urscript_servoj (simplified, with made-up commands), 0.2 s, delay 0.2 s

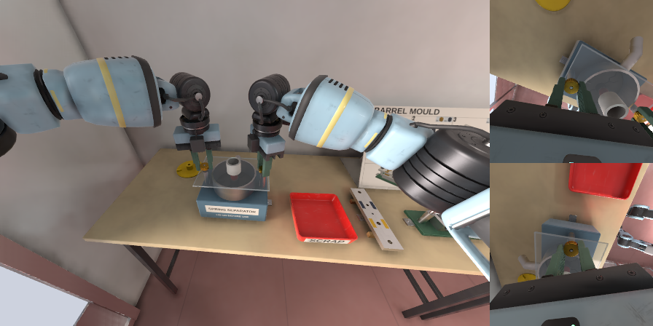R joints 126 10 -82 70 -90 100 -51, 585 -35 157, 0 -1 -100, -94 -35 0, 25. L joints 144 23 -112 78 -67 82 61, 593 140 158, 0 0 -100, 20 -98 0, 25. Torso joints 335. Base. Head 2 39. Camera 223 4 467, 78 3 -63, 4 -100 0
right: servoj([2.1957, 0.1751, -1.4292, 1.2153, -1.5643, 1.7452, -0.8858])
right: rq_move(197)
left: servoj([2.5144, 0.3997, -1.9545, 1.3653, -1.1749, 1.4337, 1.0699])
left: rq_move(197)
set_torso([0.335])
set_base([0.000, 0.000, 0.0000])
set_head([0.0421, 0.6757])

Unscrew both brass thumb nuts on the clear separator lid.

right: servoj([2.1946, 0.1752, -1.4238, 1.2102, -1.5669, 1.7508, -1.7898])
right: rq_move(255)
left: servoj([2.5826, 0.3666, -2.0722, 1.3626, -1.0759, 1.3757, 1.9263])
left: rq_move(254)
set_base([0.000, 0.000, 0.0001])
